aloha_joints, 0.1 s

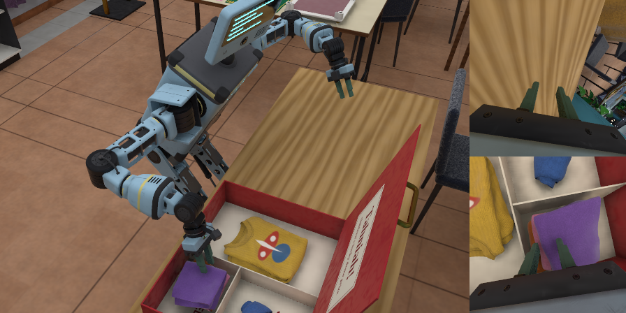R joints 125 109 -100 113 -107 68 6, 369 -621 884, 34 -18 -92, 0 -98 20, 34. L joints 129 76 -94 117 -92 59 115, 532 328 980, 50 -29 -82, 80 -21 56, 35. Torso joints 379. Base. Camera 793 -1297 2056, -32 67 -67, 90 44 0
[2.256, 1.326, -1.649, 2.040, -1.610, 1.031, 2.011, 0.32, 2.174, 1.899, -1.744, 1.973, -1.860, 1.180, 0.097, 0.31, 0.379, 0.000, 0.000, 0.000]

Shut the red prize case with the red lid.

[2.256, 1.327, -1.649, 2.040, -1.611, 1.030, 2.011, 0.32, 2.177, 1.906, -1.712, 1.986, -1.847, 1.212, 0.094, 0.31, 0.379, 0.000, 0.000, 0.000]
